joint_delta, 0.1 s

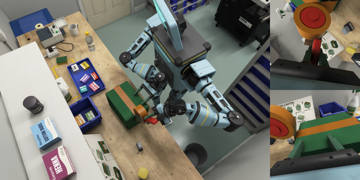R joints 80 -11 -91 110 7 -113 91, 370 148 207, 90 14 -41, 16 -99 0, 80. L joints 108 95 -84 139 67 -50 -98, 416 347 318, 83 -22 -50, -13 81 -58, 22. Torso joints 514. Base. Camera 638 676 1398, -20 -44 -87, -89 45 -2

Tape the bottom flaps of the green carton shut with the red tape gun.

R490507501493515513500500 L491547498476557559439478 T499 B500500500
